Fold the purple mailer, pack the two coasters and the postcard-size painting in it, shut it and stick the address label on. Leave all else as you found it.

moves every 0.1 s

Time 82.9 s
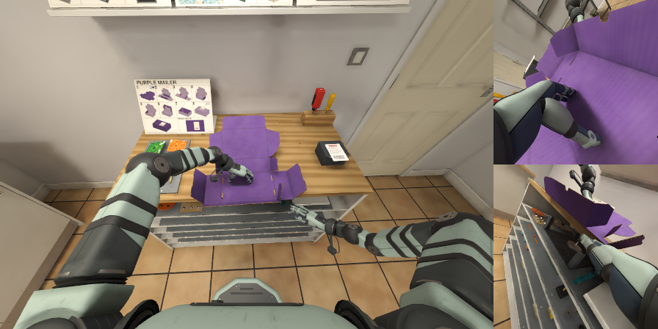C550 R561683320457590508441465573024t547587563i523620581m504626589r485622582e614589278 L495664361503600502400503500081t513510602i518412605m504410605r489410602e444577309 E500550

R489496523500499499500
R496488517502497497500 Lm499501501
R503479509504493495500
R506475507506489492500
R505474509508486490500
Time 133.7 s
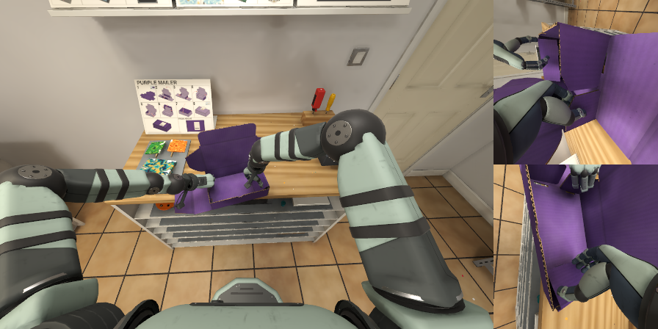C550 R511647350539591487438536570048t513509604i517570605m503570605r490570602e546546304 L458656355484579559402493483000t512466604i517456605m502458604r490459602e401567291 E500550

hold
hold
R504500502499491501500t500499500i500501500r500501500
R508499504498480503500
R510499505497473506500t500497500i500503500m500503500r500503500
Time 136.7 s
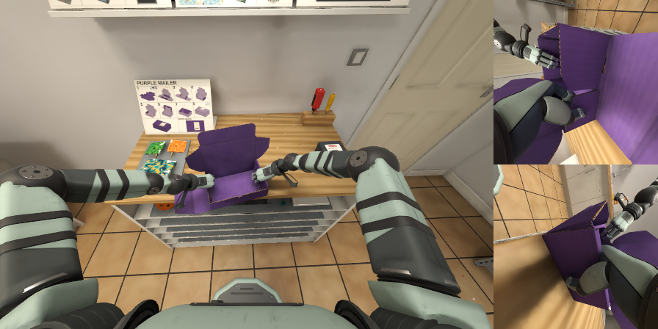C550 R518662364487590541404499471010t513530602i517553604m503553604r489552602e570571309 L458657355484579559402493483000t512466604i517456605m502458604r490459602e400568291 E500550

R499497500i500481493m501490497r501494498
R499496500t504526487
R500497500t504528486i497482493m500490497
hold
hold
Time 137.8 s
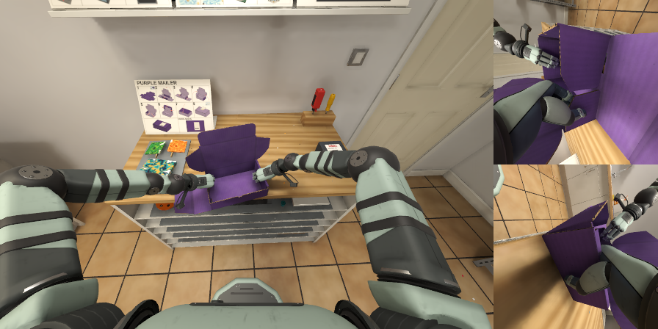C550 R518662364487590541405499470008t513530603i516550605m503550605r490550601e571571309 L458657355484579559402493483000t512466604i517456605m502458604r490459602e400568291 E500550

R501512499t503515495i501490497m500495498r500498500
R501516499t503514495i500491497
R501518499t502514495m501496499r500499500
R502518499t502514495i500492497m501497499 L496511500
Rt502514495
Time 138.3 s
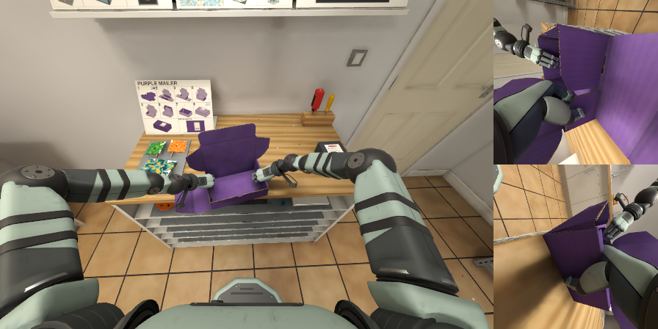C550 R518663365486590541404499471009t512529603i517550604m504550604r490550601e570573310 L458657356484579560402493483000t512466604i517456605m502457604r490459602e401568292 E500550

Ri500493498
hold
R502517499499500499500t502510497i500495498m500498499
R502518499t501503499i500498499m500499500
Rt501500500i500500499m500500501r500501500
R503518499t500501500i500499500m500499500r500501500
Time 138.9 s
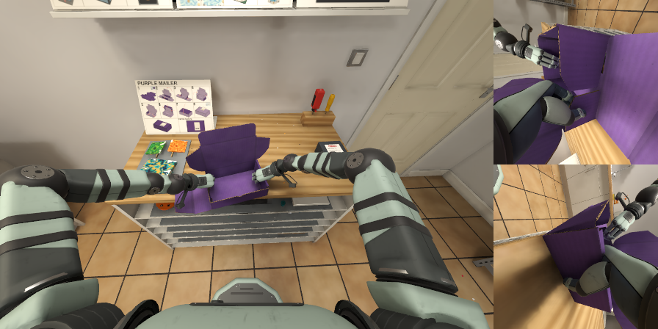C550 R518663365487590541404500471012t512526604i517551604m504551605r490550601e570573310 L458657356484579560402493483000t512466604i517456605m502457604r490459602e401568292 E500550

R503518499i500499500m500499499r500501500
R504519499r500499500
Rr500499500
Rt501505499
Rt501506498
Rt501505499i501503501m500502501r500501501
Rt502509498i500501500m500500501r500498501
Rt502514497i500498500m500498500
R504519499t502517495i500495499m500497499
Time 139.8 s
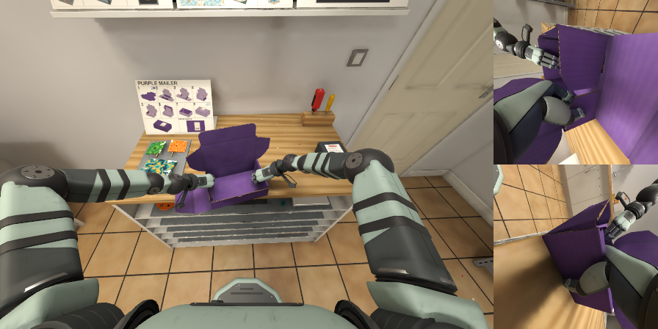C550 R517663365487591540404500471013t512525604i517550603m504551605r490549603e570573310 L458657356484579560402493483000t512466604i517456605m502457604r490458602e401568292 E500550

R504518499t502515495i500496499r500497499
R504513500500501498500t502513496i500497499m500499499
R503507501501501496500t502510497i500499500r500498499
R501500501502501495500t502507498m499500500
R500495502502502495500t502510498i501497500m500499500
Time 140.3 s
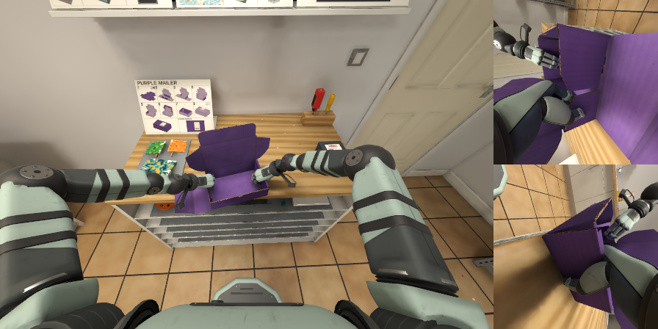C550 R518663364493591541404505473011t512527604i517551604m503551605r489549603e568570309 L458657355484579559402493483000t512466604i517456605m502458604r490459602e400568291 E500550

R500495502t502520492i500490497m500495498r501495498
Rt503529486i500484494m501491496r501494497
Rt504531483i499483492m501490495r501493497
Rt504530484
R500499500499498504500t503528486i500485494m500492497r500495498
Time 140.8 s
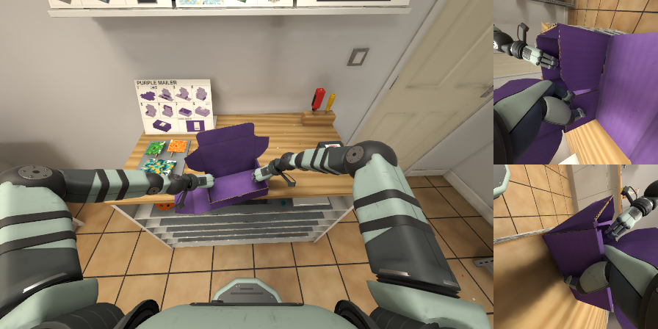C550 R518662364496591542404508474006t512530603i515548603m504549604r490549602e567567309 L458657355484579559402493483000t512466604i517456605m502458604r490459602e400568291 E500550

R500498500499497507500t504531484i502484493m500491496r500494498
R501499501498496508500
R502499500498496509500t504532483
R502498500498496510500
R502498500498496509500
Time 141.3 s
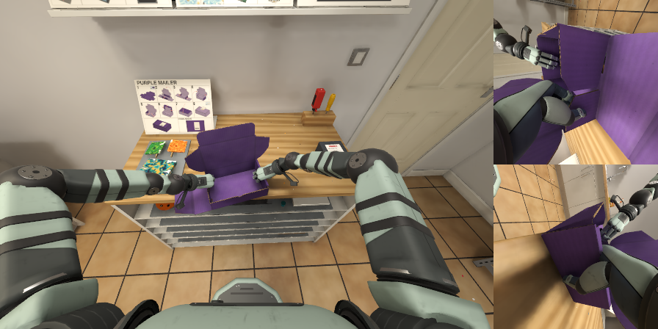C550 R518661364482591538405494468006t514528604i521547604m504547604r489547602e572574308 L458657354484579559402493483000t512466604i517456605m502458604r490459602e400568290 E500550

R502498500499497506500
R502498500500498504500t502533482m500494497
hold
hold
hold
R502499499501498504500
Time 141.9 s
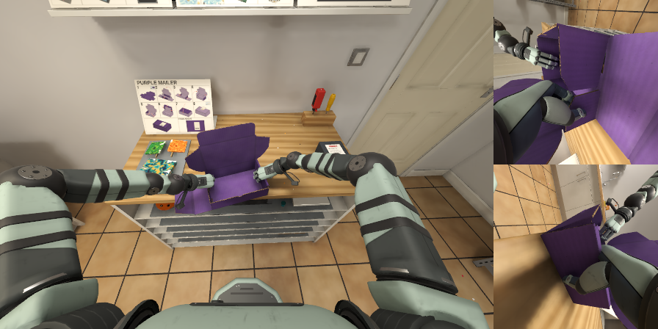C550 R518661364479591536406491467006t514528604i521547604m504547604r489547602e572575308 L458657354484579559402493483000t512466604i517456605m502458604r490459602e401568290 E500550

R502499500500498505500
R502499500
hold
R502498499501498503500
Rt502534481i496485492r501495498
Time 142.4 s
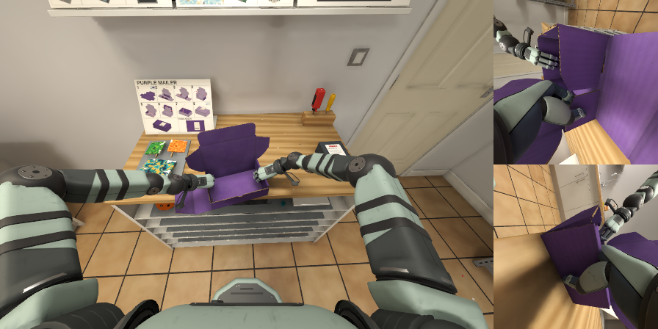C550 R518661364477591536406490467006t514528604i521546604m504547604r489547602e573577308 L458657354484579559402493483000t512466604i517456605m502458604r490459602e401568290 E500550

hold
hold
R501501499501500501500i501486493
R501503499503501498500i502487494
R500504499503502496500
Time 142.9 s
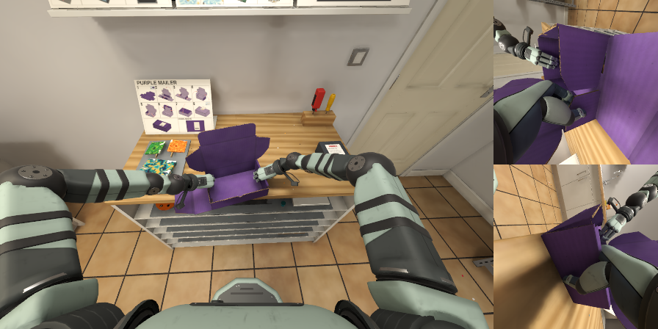C550 R518662364480591536406492468006t514528604i517547603m504547604r490547602e572575308 L458657354484579559402493483000t512466604i517456605m502458604r490459602e400568290 E500550

R500505498503502495500t501533482i498485493
R500508498503502494500
R500510499502503494500
R501513499501503494500
R501515499501503494500
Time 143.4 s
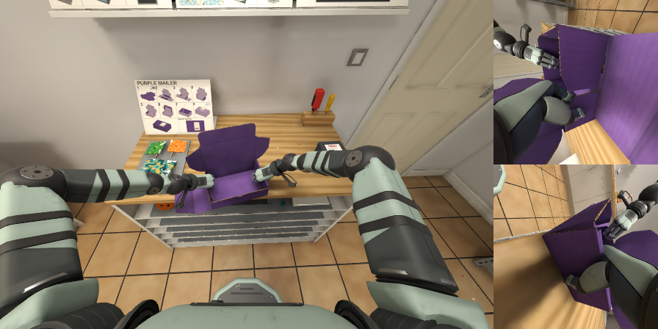C550 R518663365491590542404503472005t512529604i516547603m504547603r490547602e568571310 L458657355484579560402493483000t512466604i517456605m502458604r490459602e400568292 E500550

R502514499501502495500t505533482m500493497
R502513500
hold
hold
R502515500t504528486i501489495m499495498r500497499
R502517500t503525489i501491497m499496499
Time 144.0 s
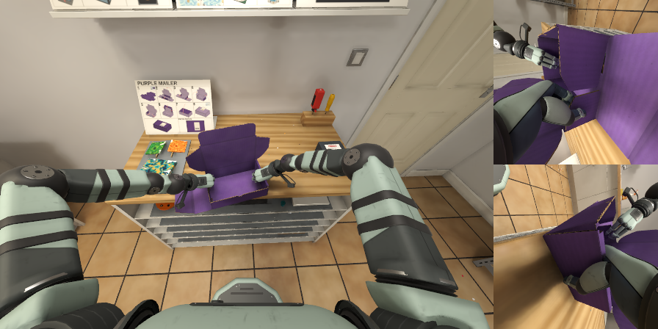C550 R518663365494590544404507473006t512529604i516547603m504547603r490547602e567570310 L457657356484579560402493483000t512466604i517456605m502457604r490459602e400568292 E500550

R502519499t503522490i501493497m500497499r500498499
R502521499t503520492i501493498
Rt503519493i500494499m500498500
R503521499t502518494i500495499r500499500
Rt502518494i500496499
R503521500498501498500t502517494
Rm500499499
hold
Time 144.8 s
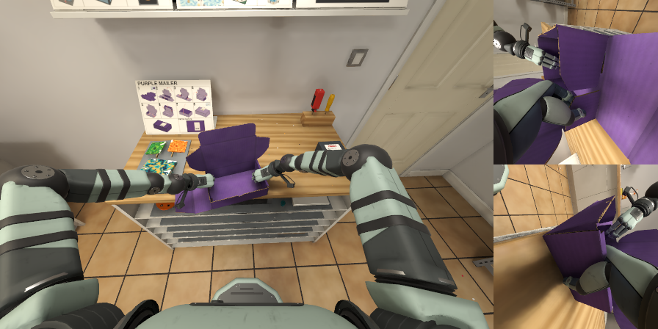C550 R517664366494590544404506474007t512527604i517546603m503547604r489547602e567570311 L457657356483578560402493483000t512466604i517456605m502457604r490458602e401568293 E500550

R503520499t502513496i500498500
R502514500497501497500t500504499i500499500m500499500r500499500
R502508500496501497500t500499500i500501500m500500501r500501500
R501501501496500497500
R500496501496500496500t500499500i500501500m500501500r500501500e499495499
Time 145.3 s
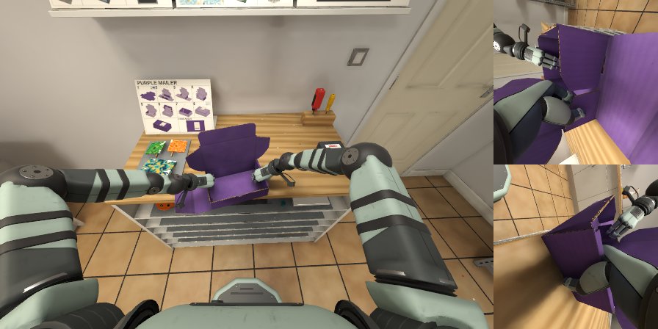C550 R518663364496591540404507473010t512526604i516548603m503549605r489548602e566569310 L458657355484579559402493483000t512466604i517456605m502458604r490459602e400568291 E500550

R500496501495501494500m500501499r500501500e494495500
R500499500494502494500t500499500i500501500m500501499r500502500
R499500500496502496500t500499500i500499500
R499501500498501498500
Rt501499500
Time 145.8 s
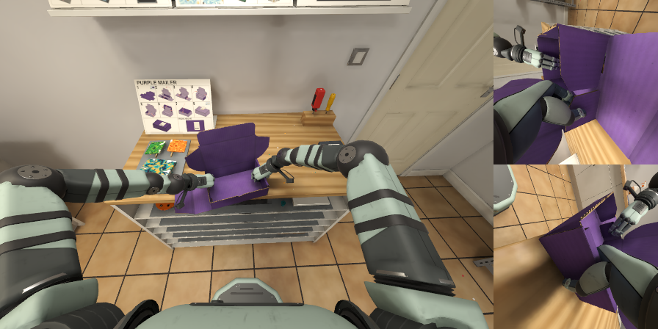C550 R518662364503594533404512475013t512524604i516550604m503551604r489550602e563568309 L458656355484579559402493483000t512466604i517456605m502458604r490459602e400567291 E500550

Ri500498499r500499500
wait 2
R500500500t501510498i501500501
Rt502520494i501495499m501497499
Rt502525491i501490497m501494498r501496499
Rt501519492i500489495m501493497r501495498
Rt502520491i499486495m500491497r501494498
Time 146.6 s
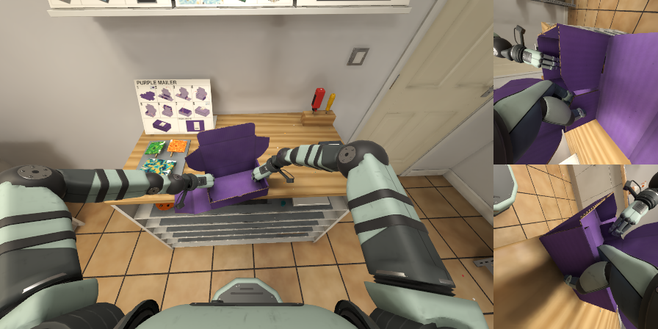C550 R518662364503594533404512474006t513530603i517549604m504550604r490549602e563568309 L458656355484579559402493483000t512466604i517456605m502458604r490459602e400567290 E500550

Rt502523489i499485494m500491496r501494498
Rt503526486i500484493m500490496r501494498
Rt503528485i500483492
Rr500494498
Rt502525487i496486493m500492496
Rt500518492i496490496m500495498r500496498
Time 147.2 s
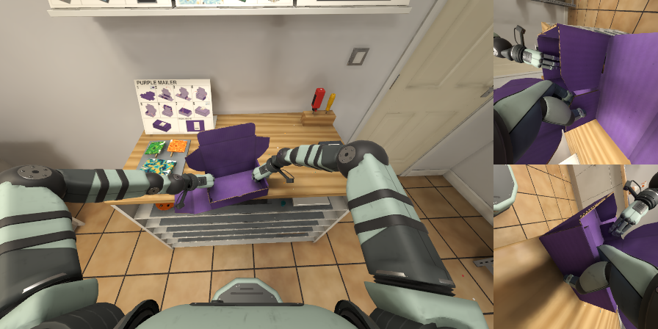C550 R518662364503594533404512474005t514531603i518548604m503548604r489548602e563568309 L458656355484579559402493483000t512466604i517456605m502458604r490459602e400567290 E500550

R499500500500500501500t501520491i497489495m500494497r501495498
R500500501499499503500t502523489i500487495m501493497
R500500501499498505500t503527486i500485493m501492496
R500500501499498506500t503528485i500484492m501491495r501494498
R500500501498499506500t503530484i499482491m500489495
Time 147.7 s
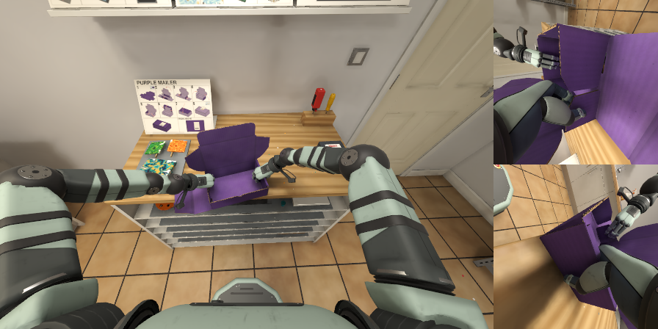C550 R518662364495595531404504471005t514531603i519548604m504548604r490548602e566571309 L458657355484579559402493483000t512466604i517456605m502458604r490459602e400567290 E500550

R500500500498498506500t502528487i497483493m500490496
R500499500498498506500t502522490i498486494m500491497r500495498
R500499501499498506500t503526488i500485493m501491496r500494498
R500500501499499504500t504529485i499483491m501489494r500494497
Rt504531484i498482491r501493497
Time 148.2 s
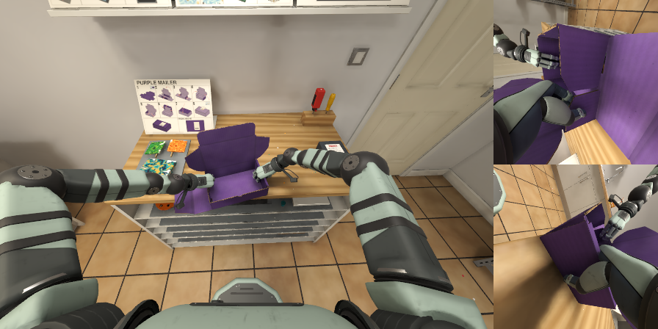C550 R518662364486595528405495468004t514530603i520547604m502547605r489547602e568576309 L458656355484579559402493483000t512466604i517456605m502458604r490459602e400567290 E500550

Rt502528486i496483492m501490495
R500500500500500501500t503529485i497483491
Rt503530484i498482491m502490495
Rm502490494
hold
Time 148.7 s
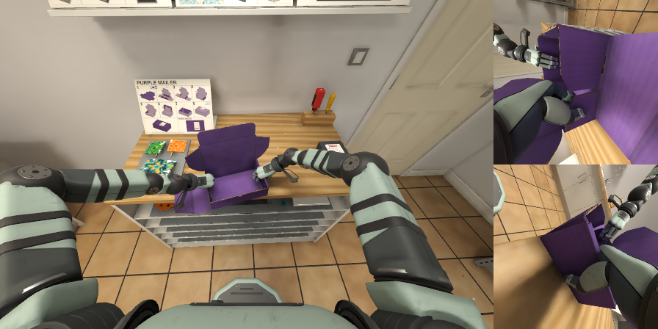C550 R518662364486595528405495468003t513531603i516546604m504547604r490547602e569576309 L458656355484579559402493483000t512466604i517456605m502458604r490459602e400567290 E500550

R499500500502500500500t503528486i500484492m500491495r500495498
R499501500506501500500t503527487i500486493
R499502500508502500500t503525488m500492496
R499502500509502500500i502487494
R500503500507501500500t502524489i503488495
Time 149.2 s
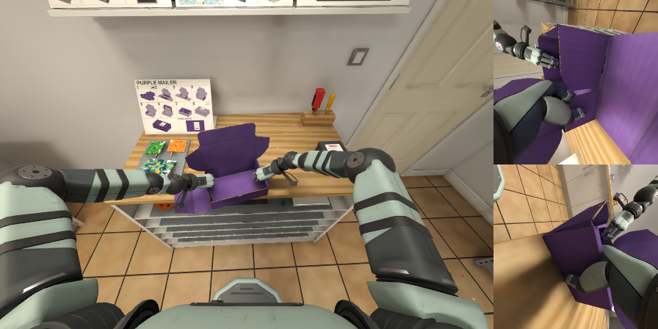C550 R518662364487591538405499470004t514530604i515546604m504547604r489547602e570573309 L458657355484579559402493483000t512466604i517456605m502458604r490459602e400568291 E500550

R500504500504501499500
R500506500502501498500
R500507500502501498500
R500508500t501523490i499488494
hold
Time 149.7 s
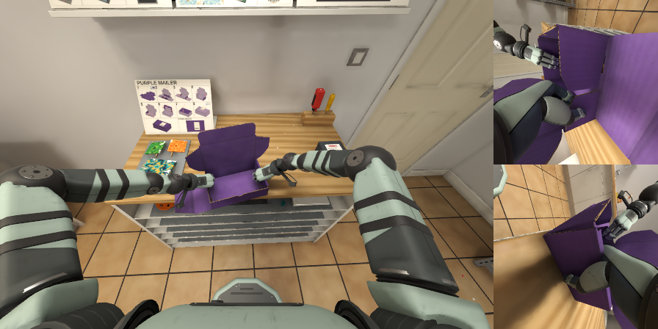C550 R518662365490591541404503471004t514530604i517546604m504547604r489547602e569571309 L458657355484579560402493483000t512466604i517456605m502458604r490459602e400568291 E500550

hold
Rm499493496
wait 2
R501509501t501521491i501490496
R501510501t500520492i501491496m501494497r501496499
R501512500t500519493r501497499
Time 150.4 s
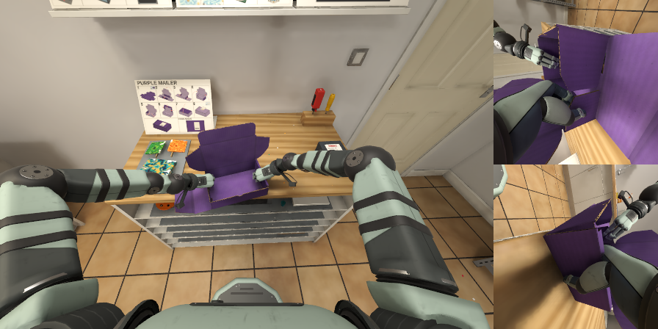C550 R518663365490591541404503471004t513530604i516546603m503546604r489546602e569571310 L458657356484579560402493483000t512466604i517456605m502458604r490459602e400568292 E500550

R501513500t502520492i501493497m501496498
R501515500t502519492
R501516500i501494498r500498499
Rm500497499
R502516500
Rt501518493i500494498
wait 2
R501514500t502525488i499490495m500494497r500497499
R501511500499499501500t503527487i499489495
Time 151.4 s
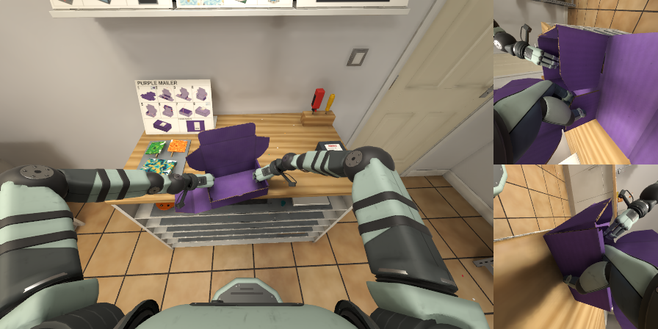C550 R518663366491590542404503472004t514529604i518546604m503546604r490546602e569571310 L458657356484579560402493483000t512466604i517456605m502457604r490459602e401568292 E500550

R500509501
R500507501500499502500t503527487r501496499
Rm501494497
R500507501
hold
hold
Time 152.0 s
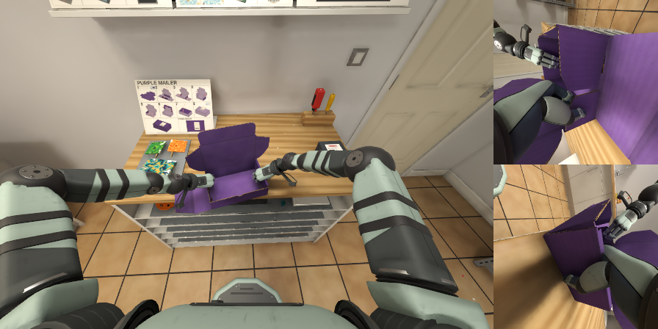C550 R518663365489591541404502471004t514530604i518546604m503546604r490546602e569571310 L458657355484579560402493483000t512466604i517456605m502457604r490459602e400568291 E500550

L496506500
L496502500t504474486i500515492m502507496r500504498
L497501500t501490497i500505498m501502499r500501499
Lt499500500i501500500m500500499r501500500
Lt500501500i501500500m499500500r501500500
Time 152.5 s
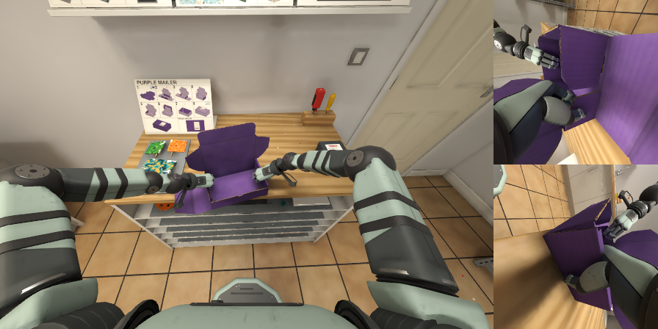C550 R518662365489591541404502471004t514530604i518546604m503546604r490546602e569571309 L457656354483579558402492483000t512468605i517455605m502456604r490457603e400567290 E500550

Li500499500r500499500
L499502501t500500499m500499500
Lt500502499i500497499m500497499r500497500
Lt500506500i500493500m500492500r500493500
Lt501510500i500490500m501490500r500482500
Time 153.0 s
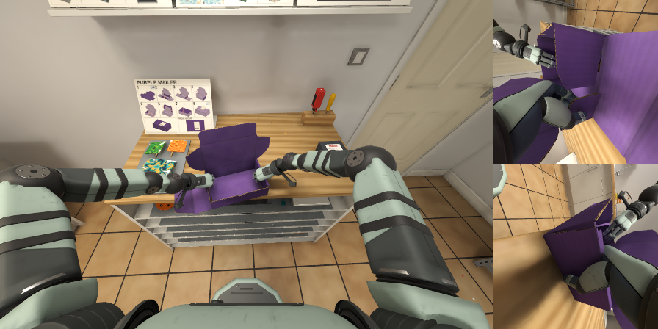C550 R518662365489591541404502471004t514530604i518546604m503546604r490546602e569571308 L457657354483580558402492482009t511472604i517450605m501451604r490452603e400567290 E500550

Lt501511501i500488501m500489501r499482501
Lm501491501r500490500
Li501495500m501495501r500498499
Lr500501499
Lm501499500
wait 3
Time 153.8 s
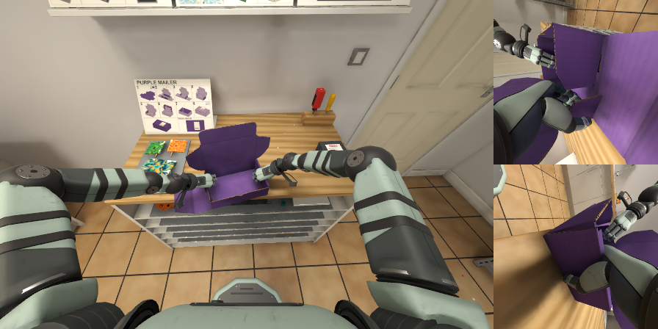C550 R518662365489590541404502470004t514530604i518546604m503546604r490546602e569571308 L457657354483580558402492482029t512482605i518440605m503440605r489440602e400567290 E500550

hold
hold
L500499499
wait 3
L504498490497498498500
L508497480494495495500
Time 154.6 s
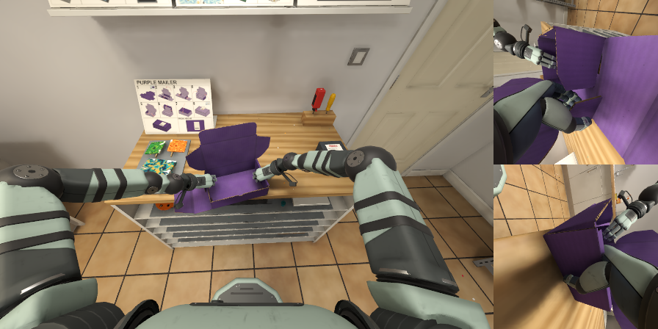C550 R518662365489591541404502470004t514530604i518546604m503546604r490546602e570571308 L457656352483581557402493481029t512482605i518440605m503440605r489440602e400566289 E500550

L510496476493494494500
Rr500495498 L509498476493495495500
L508499476494495495500e492502493
L507499478494495495500
L505500486496496497500
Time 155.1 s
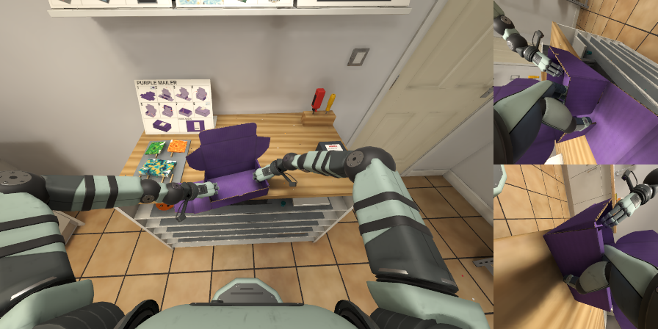C550 R518663365489590541404502470004t514530604i518546604m503546604r489546602e569572308 L462656339487588545404500472029t512482605i518440605m503440605r489440602e396566286 E500550

hold
hold
hold
L500500500t500495499i500502500m500503500r500504500
Lt500493499i500504500m500505500r500505500
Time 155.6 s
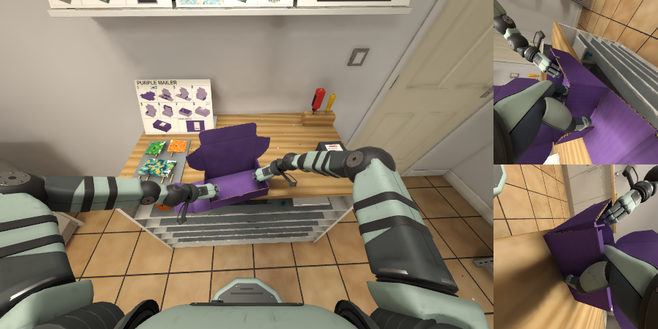C550 R518663365489591541405502470004t514530604i518546604m503546604r489546602e569572308 L462656338487589543405500470026t512480604i518441605m503441605r489441602e396566286 E500550

Lt500494500r500505500
Li500504500m500505500r500505500
Lt500497500i500504500m500505500r500505500
Lt500496500i500504500m500505500r500505500
Lt500496500i500504500m500505500r500506500
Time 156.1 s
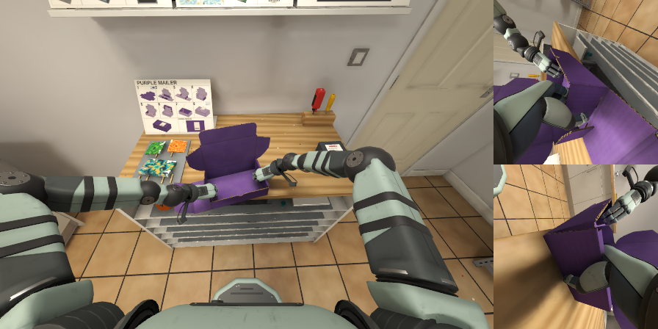C550 R518663365489590541405502470004t514530604i518546604m503546604r489546602e569572308 L462656338487589543405500470013t513473604i518447605m503449605r489449602e396566286 E500550

Lt500496500i500504500m500505500r500506500
Lt500496500i500504500m500505500r500506500
Lt500495500i500504500m500505500r500506500
Lt500495500i500504500m500505500
Lt500495500i500505500m500504500
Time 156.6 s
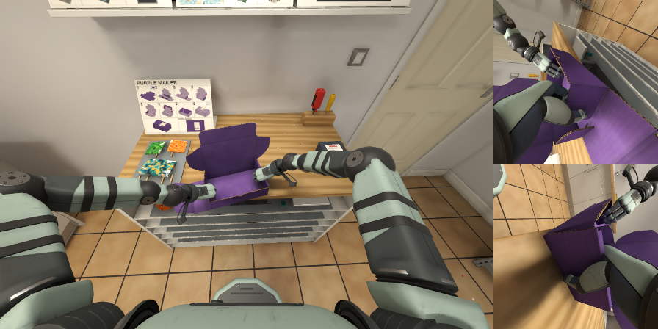C550 R518663365489590541405502470004t514530604i518546604m503546604r489546602e569572308 L462656338487589543405500470002t513469605i518453605m503456606r489457603e396566286 E500550

Lt500500499i500505500m500501499r500501499
Lt500500499i500505500m500500499
Lt501484494i499506497m501505497r501503499
Lt503470486i499513493m501509496r501504498
Lt505462478i498518489m501512494r501505498
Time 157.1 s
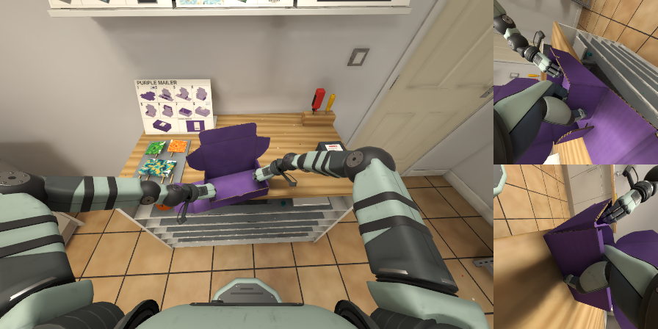C550 R518663365489591541405502470004t514530604i518546604m503546604r489546602e569572308 L462656338487589544405500470000t513467604i520457605m504457605r490458602e396566286 E500550

Lr501506497
hold
Li497517490
L501500501498500499500
L500501502496500498500
L500502503494500498500
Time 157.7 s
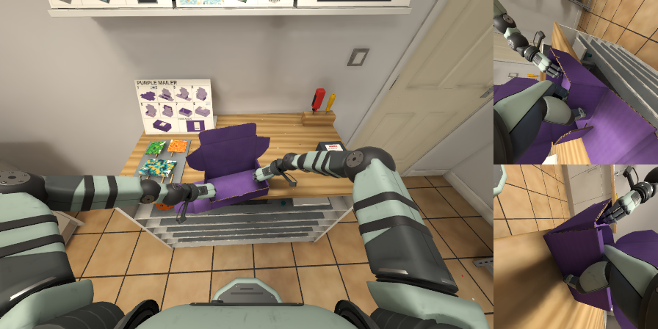C550 R518663365489590541405502470004t514530604i518546604m503546604r489546602e569572309 L462656338488590541404500471000t513466604i518457604m503457605r490458602e396566286 E500550

L500502504493500498500
L500503504495500498500
L501504503
L501505502
L501505501
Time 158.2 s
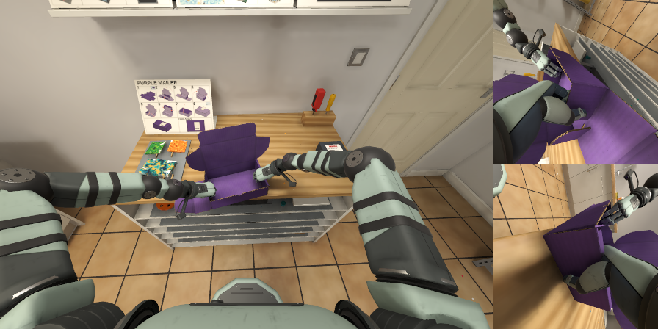C550 R518663365490591541404502471004t514530604i518546604m503546604r489546602e569572309 L462658339490593535404501471000t512466604i518457604m503458605r490458602e398566287 E500550

L501505500
hold
hold
hold
R500509499t502525489i499491496m500496498 L500504499t505468482i499514493m501510494
R500512499t502523490i499492496 L500505499t505471485i499512494m501509495r501505498
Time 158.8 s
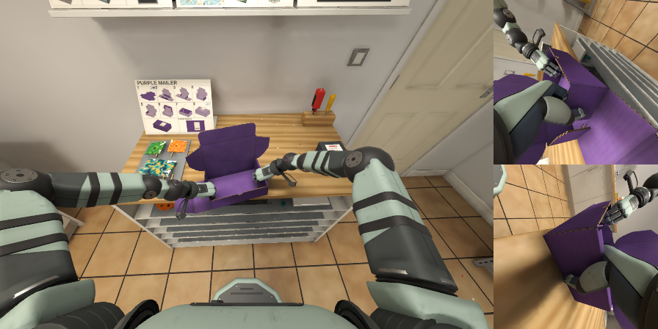C550 R518663365490590541404502471004t514529604i517546603m503546604r489546602e569572309 L462658340490593535404501471000t512467604i516457604m505457605r490458602e398567288 E500550

R500514499500500500500t501522491i499493497r500497499 Lt504473487i499510495
R500516500t501521491 L501506499t504475489m499508496
R500518501t501520492i500494498 Lt505476489i501509496
R500519501r501497499 Lt505477490
R500520501t501519493m500497499 Li501508497r501505498
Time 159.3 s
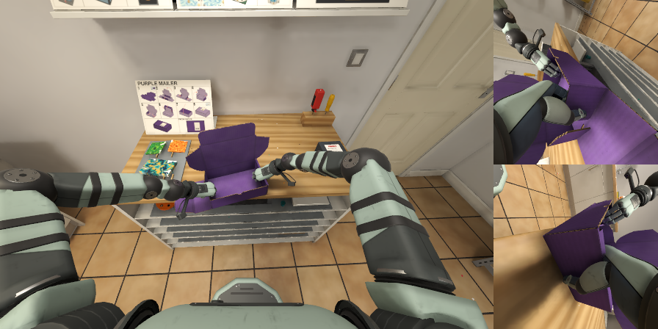C550 R518664367491590542404503471004t514529604i517545603m503546604r489545602e568573310 L462659341490593536404501471000t511467605i517457604m504457605r490457602e398567290 E500550

Ri500495498 Lt505478491
L500506500i500507497
hold
Lt505479491
hold
Rt501518494i500497499m501499500
Rt501515495i500499500r500499499
R501520501t500513496i500500501m501500500
Rt500511497i500501501
R501521501t500511497i500502501m499501500r500500501
Rt500510497r500501500
hold
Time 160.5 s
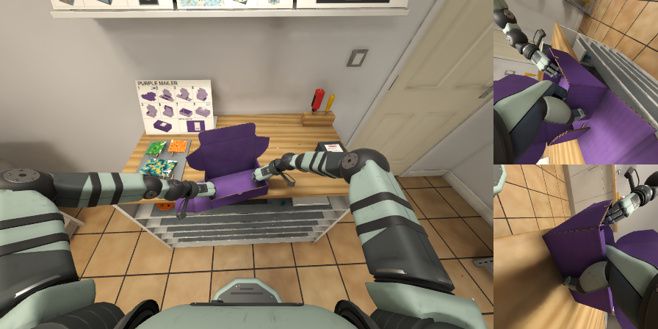C550 R517664367490590541404503471006t513526605i517543602m503546604r490545602e568574311 L462658341490593536404501471000t512467605i517456605m504457605r490458603e398567290 E500550

Ri500504502r500499500
Rt500510498r500501500
hold
Rr499500500
Rt500510497r500501500
hold
Lt506479491i500506497r500505497
R502516502501499502500
R503513502501498504500
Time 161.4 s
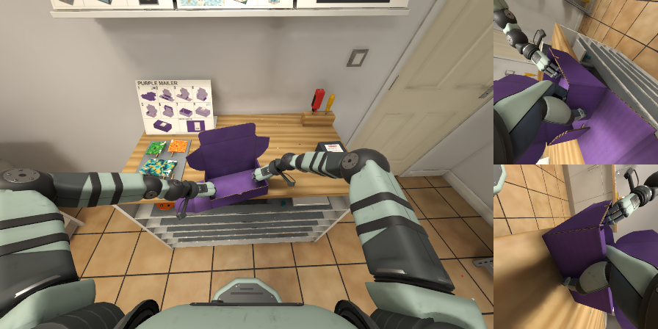C550 R517664367489590542404502471007t514525605i517544603m503546604r490547601e568574310 L462659341490593536404501471000t512467605i517456604m504457605r489458602e398567289 E500550

R502510501502497506500
R503507501502497506500
R503504501502497507500
R503501501502497507500t498511497
R503502499502497506500
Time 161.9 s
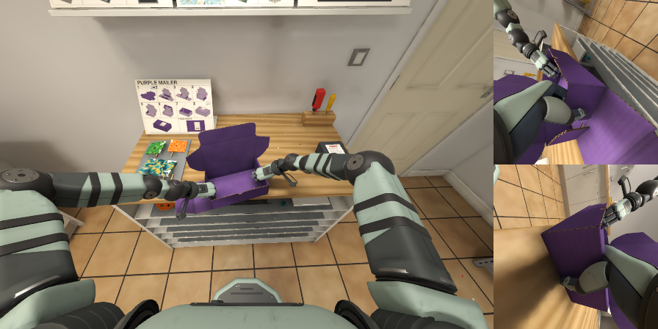C550 R517662366482588543405496468010t515524605i517547604m503546604r490547601e571575308 L462659339491593535404501471000t513467605i517456604m504457605r489458602e398567288 E500550

R502503498
hold
L500504499
R501500499500500500500 L501500500500500500500
hold
hold
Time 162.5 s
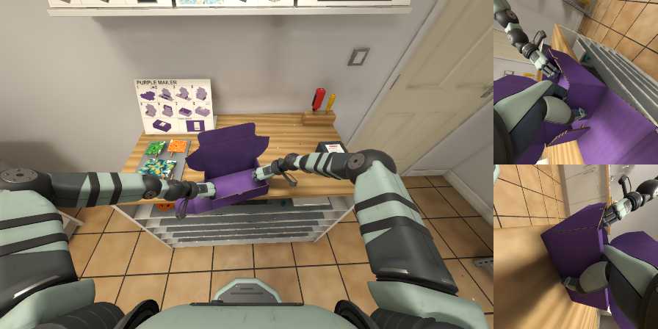C550 R517662366483588544405497469009t514525605i517547604m503546604r490547601e571574308 L462658339491593535404501471000t513467605i517456604m504457605r489458602e398566287 E500550

hold
Li500505498
hold
R501501498501499502500 L500501498t504483493i500503499
R502503496501498504500 L500502497500499501500t503486495m500507497
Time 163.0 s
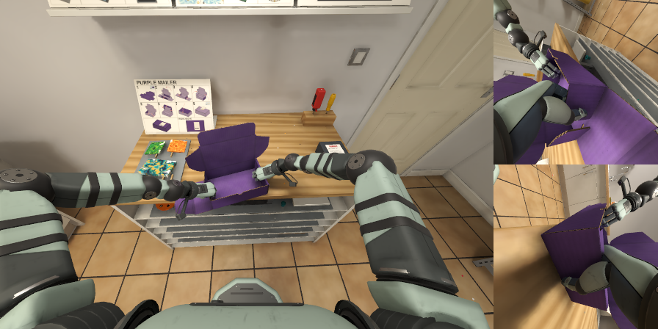C550 R517662365482588544405496468009t514525605i517547604m503546604r490547601e571574307 L462658339491593535404501471000t513467605i518455604m504457605r489458602e398566287 E500550

R502504495501498504500 L499503497500498501500t503488496i500502500m500506497r502504498
R503504496501498503500 L500503497t503489496
Lt503490496m500505497r501503499
Lt503490497r500502499
Lt503491497m500504498
